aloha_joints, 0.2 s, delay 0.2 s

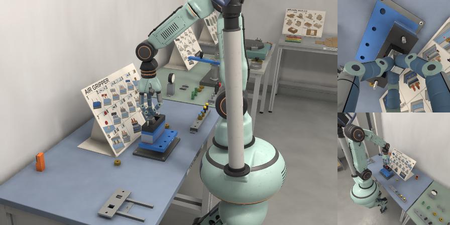R joints -8 -5 130 0 51 10, 285 45 172, -8 1 -100, 100 -3 -8, 6, tips 0 -8 145, 11 5 146, -12 6 146. Torso joints 272. Base. Camera -218 1279 768, 30 -86 -41, -94 -34 3
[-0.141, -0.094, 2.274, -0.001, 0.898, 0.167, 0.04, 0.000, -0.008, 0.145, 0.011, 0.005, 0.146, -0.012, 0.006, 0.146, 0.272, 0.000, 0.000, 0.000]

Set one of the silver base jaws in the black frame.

[-0.161, -0.163, 2.371, -0.030, 0.764, 0.207, 0.00, 0.000, 0.000, 0.140, -0.006, 0.000, 0.137, 0.006, 0.000, 0.136, 0.272, 0.000, 0.000, 0.000]
